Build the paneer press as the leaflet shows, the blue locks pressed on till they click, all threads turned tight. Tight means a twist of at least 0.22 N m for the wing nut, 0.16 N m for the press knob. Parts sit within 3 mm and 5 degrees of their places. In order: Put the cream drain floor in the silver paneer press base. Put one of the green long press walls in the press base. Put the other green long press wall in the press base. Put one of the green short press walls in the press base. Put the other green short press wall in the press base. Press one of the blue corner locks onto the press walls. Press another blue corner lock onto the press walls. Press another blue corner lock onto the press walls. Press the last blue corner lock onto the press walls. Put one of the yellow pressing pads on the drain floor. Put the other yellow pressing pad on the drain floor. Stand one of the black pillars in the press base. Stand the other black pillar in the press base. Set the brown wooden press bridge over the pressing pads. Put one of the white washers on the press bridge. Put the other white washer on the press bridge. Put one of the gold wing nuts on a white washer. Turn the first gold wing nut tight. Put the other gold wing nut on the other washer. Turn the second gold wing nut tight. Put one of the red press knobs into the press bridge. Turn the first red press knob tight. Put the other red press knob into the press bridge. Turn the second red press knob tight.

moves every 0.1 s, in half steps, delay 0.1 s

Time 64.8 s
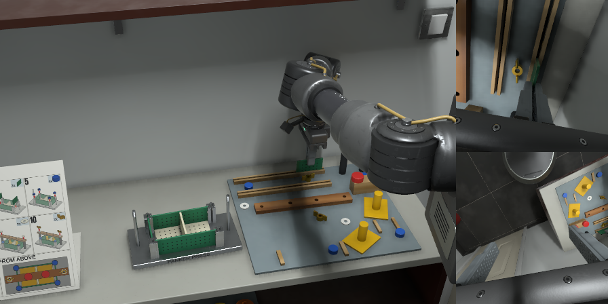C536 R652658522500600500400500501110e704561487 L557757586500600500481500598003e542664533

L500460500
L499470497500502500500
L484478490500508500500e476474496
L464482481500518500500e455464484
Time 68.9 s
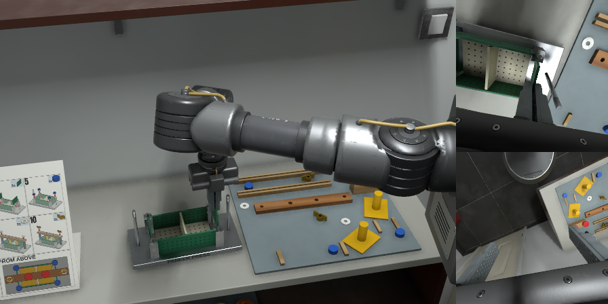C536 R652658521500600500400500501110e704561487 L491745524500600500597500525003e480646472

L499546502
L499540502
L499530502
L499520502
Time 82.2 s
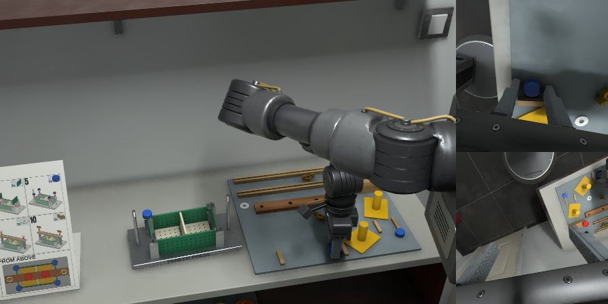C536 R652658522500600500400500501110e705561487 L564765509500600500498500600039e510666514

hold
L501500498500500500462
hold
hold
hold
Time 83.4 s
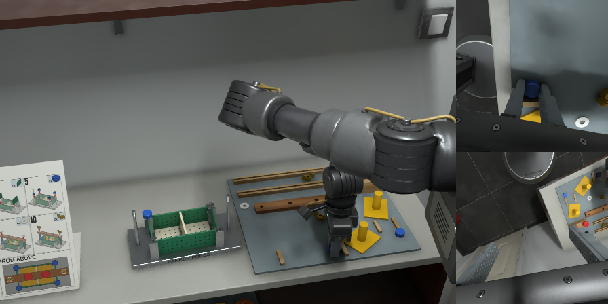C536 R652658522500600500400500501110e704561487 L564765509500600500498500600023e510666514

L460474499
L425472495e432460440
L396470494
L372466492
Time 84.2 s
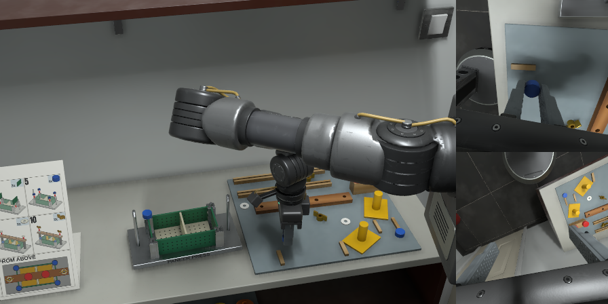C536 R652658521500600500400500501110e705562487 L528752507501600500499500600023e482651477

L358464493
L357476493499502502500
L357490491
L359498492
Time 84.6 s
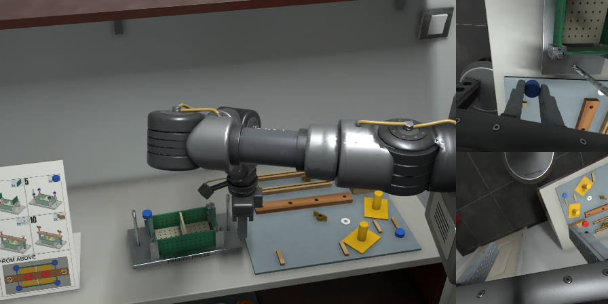C536 R652658521500600500400500501110e705562487 L505747506501600500500500600023e477649460

L359502492
L358500493
L360500494
L377498495501502503500
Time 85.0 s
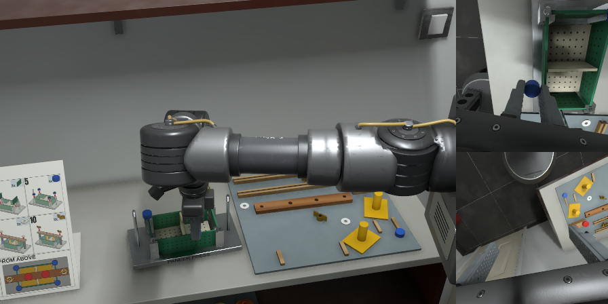C536 R652658521500600500400500501110e705562487 L478747505501600500500500600023e476649451

L402500496
L435498499
L460498501
L481498500
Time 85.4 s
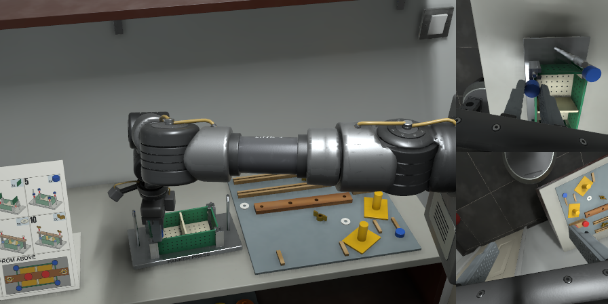C536 R652658522500600500400500501110e705562487 L458746503500600500501500600023e477649452

L494498500
hold
hold
hold
L499508502
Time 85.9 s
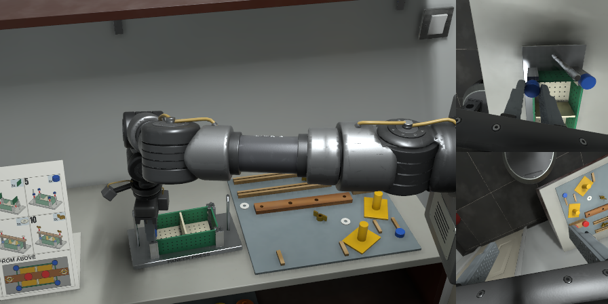C536 R652658521500600500400500501110e705562487 L455746503500600500501500600023e477649453

L497516501
L498520499
L500518500
L502520501
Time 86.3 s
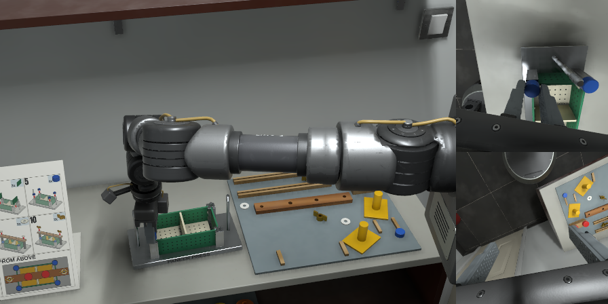C536 R652658522500600500400500501110e705562487 L455749504500600500501500600023e477650455

L500522500
L500524500
L500528500
L500530500
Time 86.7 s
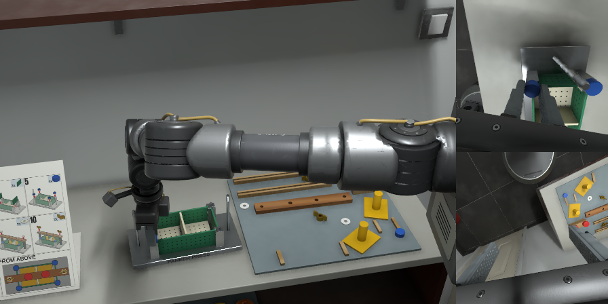C536 R653658521500600500400500501110e705561487 L455751504499600501501499600023e477650456

hold
hold
L498524499
hold
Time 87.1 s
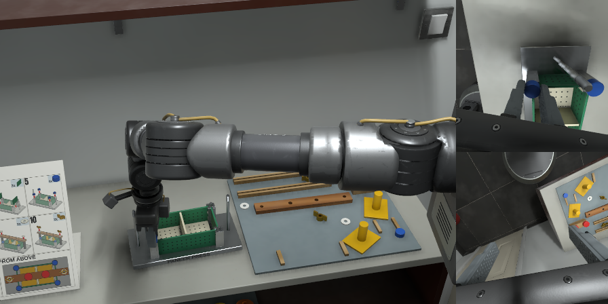C536 R653658521500600500400500501110e704562487 L455751504499600501500499600023e477650456

hold
L498516499
L500504500
L500498500
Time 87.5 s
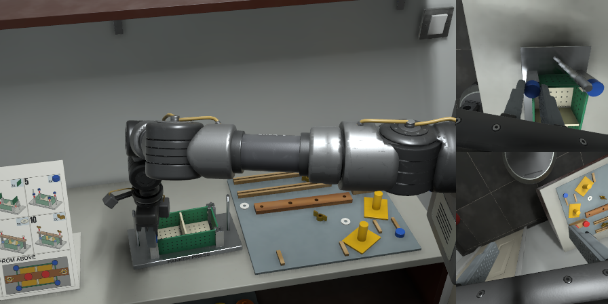C536 R653658521500600500400500501110e705562487 L455751504500600501500499600023e477650456

L500496500
hold
L502494501
hold
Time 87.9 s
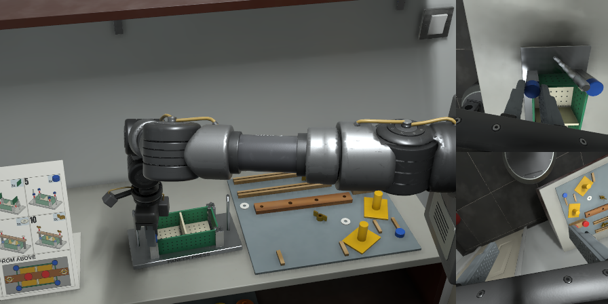C536 R652658521500600500400500501110e705562486 L455751504500600500501500600023e477650455

hold
hold
hold
hold
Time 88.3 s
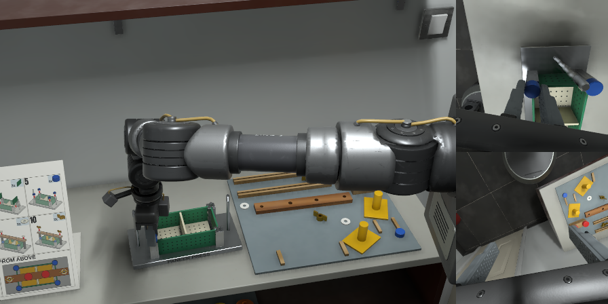C536 R652658522500600500400500501110e705562487 L455751504500600500501500600023e477650455

hold
L500498500
L500490500
L500480500
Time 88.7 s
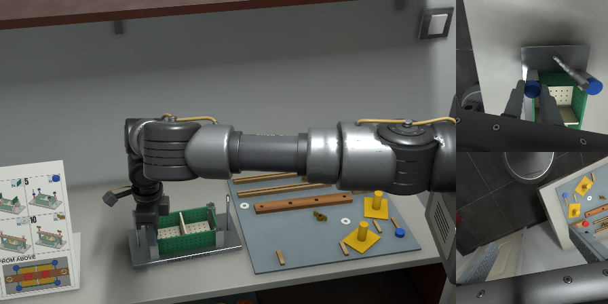C536 R652658522500600500400500501110e705562487 L455750504500600500501500600023e477650455

L500476500
L502480501
L502488501
hold
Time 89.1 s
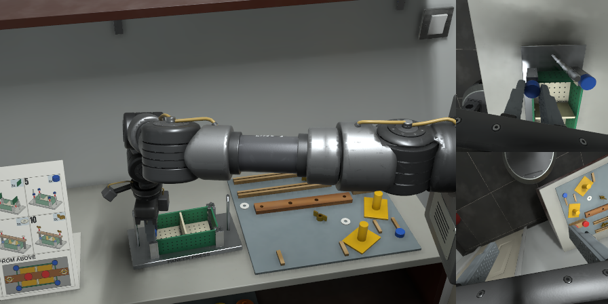C536 R652658521500600500400500501110e705562487 L455746504500600500501500600023e477649454

hold
hold
L499510497
L501520498
L501526498
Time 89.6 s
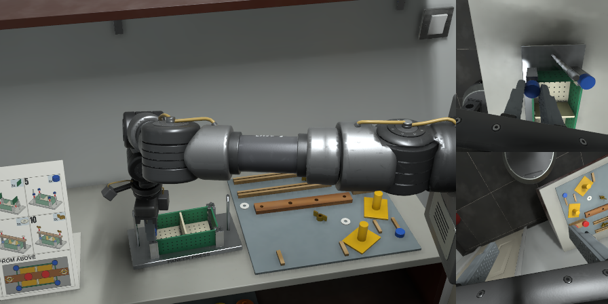C536 R652658522500600500400500501110e705562487 L455747504500600500501500600023e477649454

L500522500
L500514500
hold
hold
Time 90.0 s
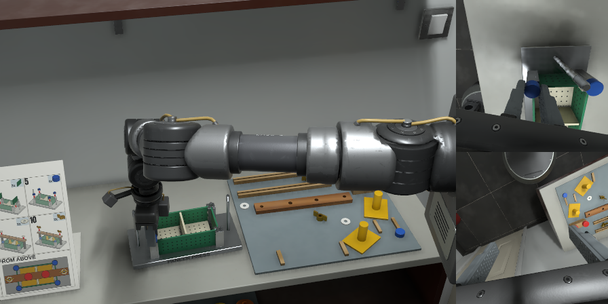C536 R652658522500600500400500501110e705562487 L455751504500600500501500600023e477650455

L500500500500500500511
hold
hold
hold
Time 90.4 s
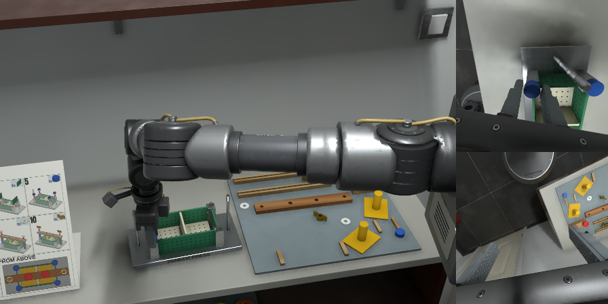C536 R652658521500600500400500501110e705562487 L455751504500600500501500600034e477650456

L500496500
L500484500
L498470499
L498474499
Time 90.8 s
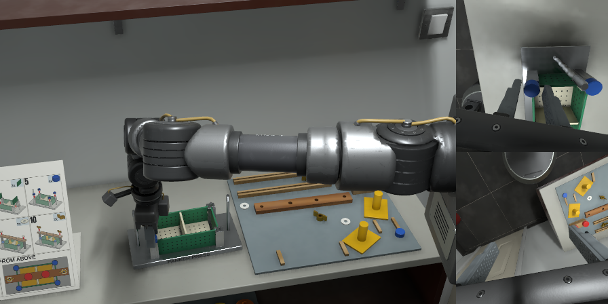C536 R652658522500600500400500501110e705562487 L455749504500600500501500600034e477650455

hold
hold
L500500500500500500466
hold
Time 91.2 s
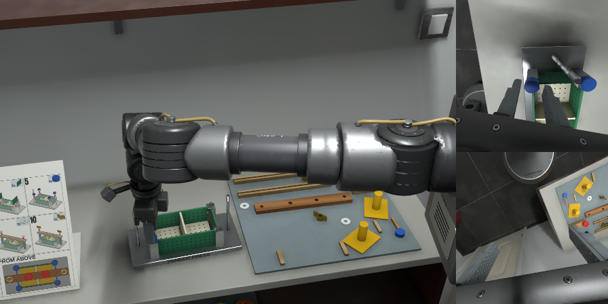C536 R652658521500600500400500501110e705562487 L455747504500600500501500600034e477649454

hold
hold
hold
hold
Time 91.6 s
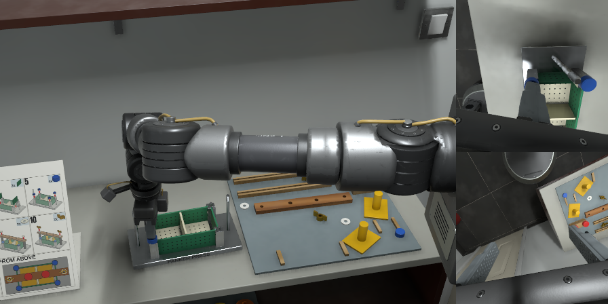C536 R652658522500600500400500501110e705562487 L455747504500600500501500600000e477649454

hold
L502504501
L502510501
L502518501
L500522500
L500532500
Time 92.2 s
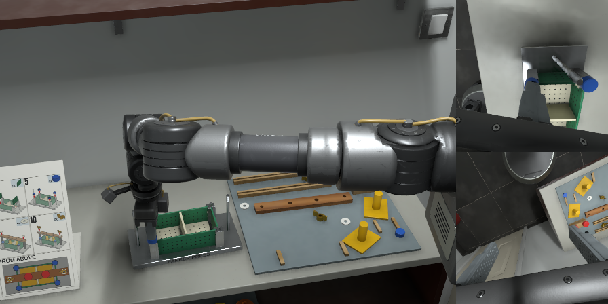C536 R653658521500600500400500501110e705562487 L455748504500600501501499600000e477650454

L498540499
hold
L498540499
hold
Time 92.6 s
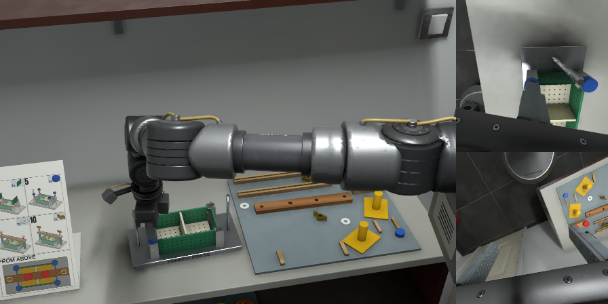C536 R654658521499600500400499501110e704561487 L455748504499600501501499600000e477650455

hold
L498518499
L498500499497502497534
L498498499
L500496500
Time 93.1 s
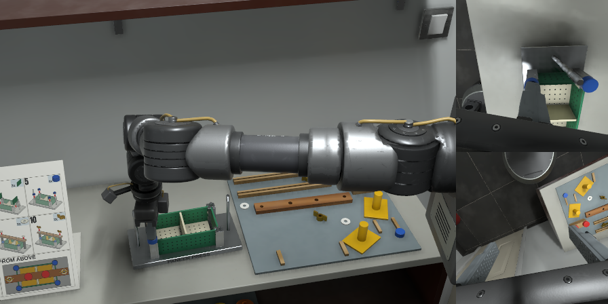C536 R652658522500600500400500501110e705562486 L454748504500600500501500600005e477650454

hold
hold
hold
L498504499
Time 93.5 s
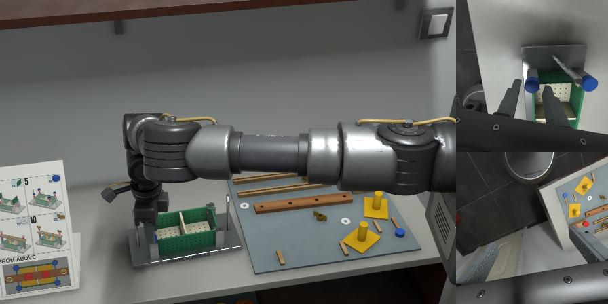C536 R653658521500600500400500501110e705562486 L455747504500600500502500600034e477650454

L497512501
L500518500
L502514501
hold
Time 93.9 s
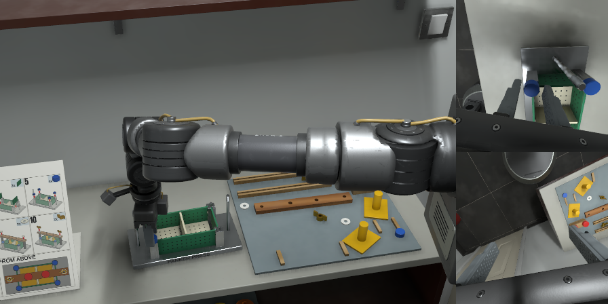C536 R652658522500600500400500501110e705562487 L455750503500600500502500600034e477650455

hold
L500500500500498500466
hold
L500500500500500500500
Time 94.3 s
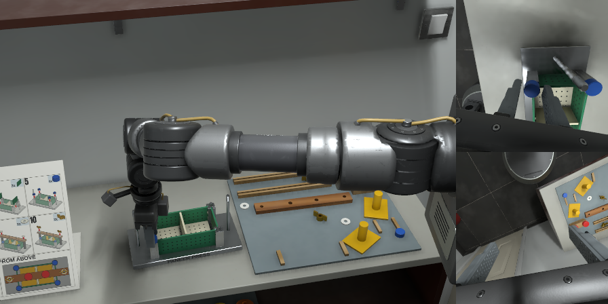C536 R652658522500600500400500501110e705562487 L455750504500600500501500600026e477650455

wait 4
L500498500
L500496500
hold
L502494501
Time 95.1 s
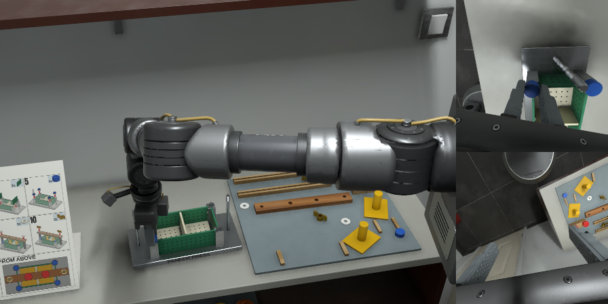C536 R652658522500600500400500501110e705562487 L455750504500600500501500600023e477650456

hold
hold
hold
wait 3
L500494500502500501511
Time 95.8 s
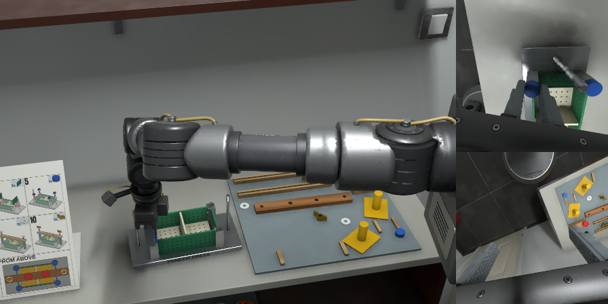C536 R652658522500600500400500501110e705562487 L455750504500600499501501600023e477650456

hold
hold
hold
L502494501
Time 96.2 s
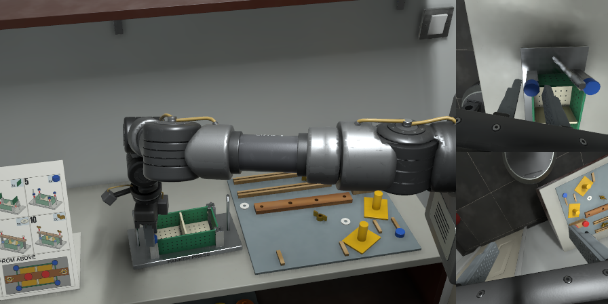C536 R652658521500600500400500501110e705562487 L455749504500600500501500600034e477650455

L500482500
L511476499
L528482497500504500500
L558492499500508500500
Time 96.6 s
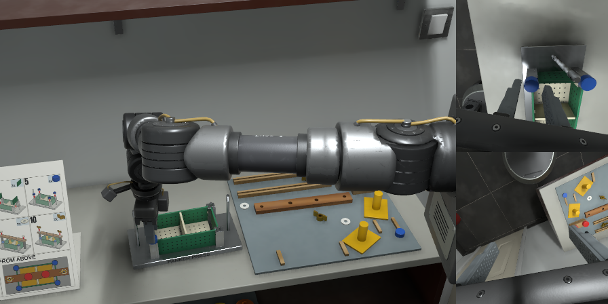C536 R652658522500600500400500501110e705562487 L456747504500600500501500600034e477649454

L585498500500512500500
L611502502498516499500
L627500506498518499500
L638500512501520498500
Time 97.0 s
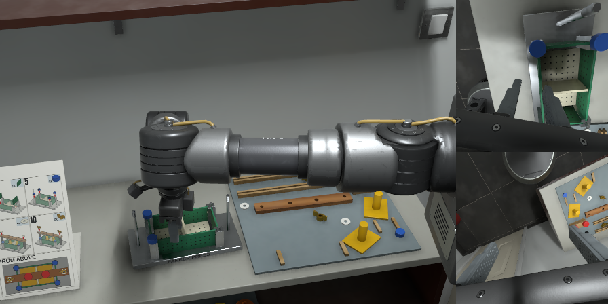C536 R652658521500600500400500501110e705562487 L472746504499600500510500600034e476649450

L638498516501520498500
L637500520501520498500
L636500528498520499500e509506577
L634506534498520499500e517504599
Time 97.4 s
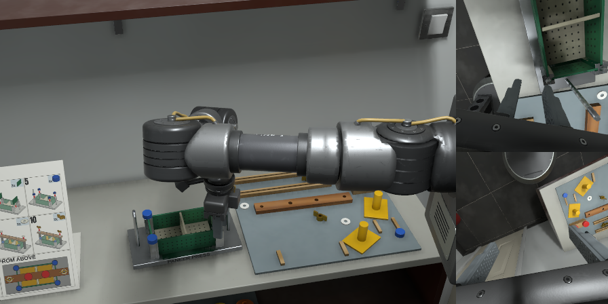C536 R652658521500600500400500501110e704561487 L501746508500600500524500597034e477650459

L634512542500520500500
L628518546500520500500
L628520551501520498500
L625518556499520497504e562516632
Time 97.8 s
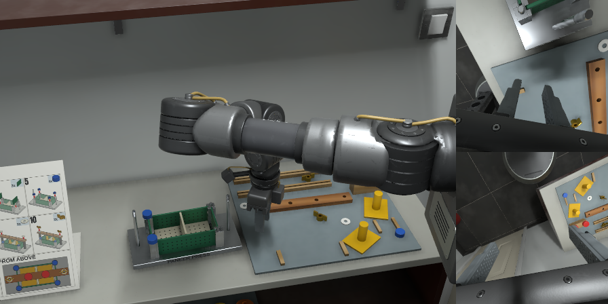C536 R652658522500600500400500501110e704561487 L523749515499600500535500594034e482651476

L623516561500520500500
L618510568500518500500
L616506574500518500500
L612500581501520498500
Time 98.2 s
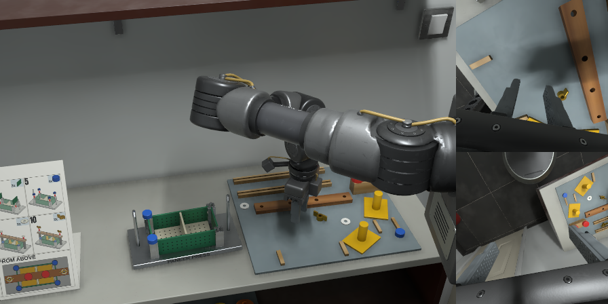C536 R652658522500600500400500501110e704562487 L546751527500600500547500588038e495655501

L608494584500520500500
L605490589500520500500
L603486595500520500500e606490579
L596488601500520500500e606486568
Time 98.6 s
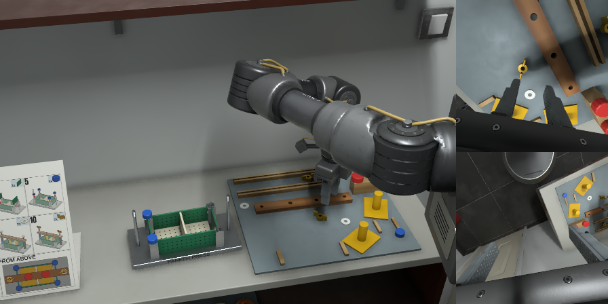C536 R652658522500600500400500501110e704562487 L566751543500600500558500581038e514656520

L591490603502520501500e610486561
L586494606502520501500
L583494609503520499500
L572496603501518498500
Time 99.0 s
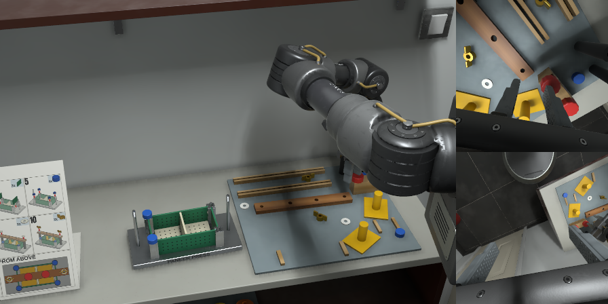C536 R652658522500600500400500501110e705562486 L584749563499600500568501573038e535654532

L560502589500514500500
L543514566502510501500
L527526545502508501500
L512538525
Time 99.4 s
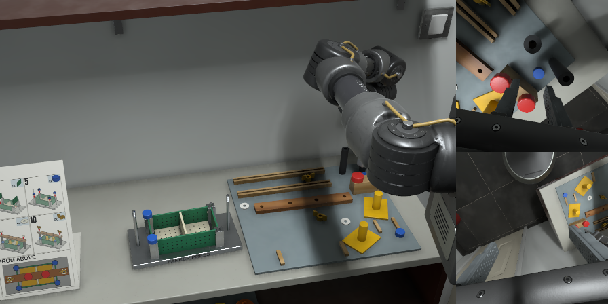C536 R653658522500600500400500501110e705562486 L595750579500600500575500567038e556655538

L504542512
L499542502
L498536499
L500524500
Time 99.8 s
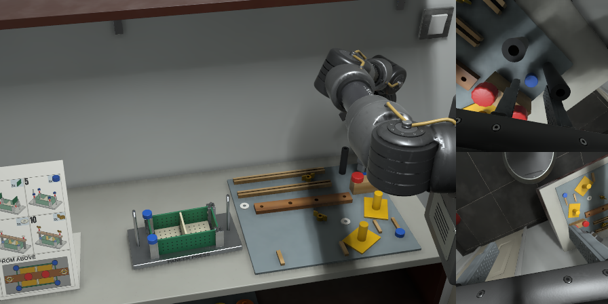C536 R652658522500600500400500501110e705562486 L596758581500600500576500566038e563660538

L500512500
hold
hold
L501512498
L501526498
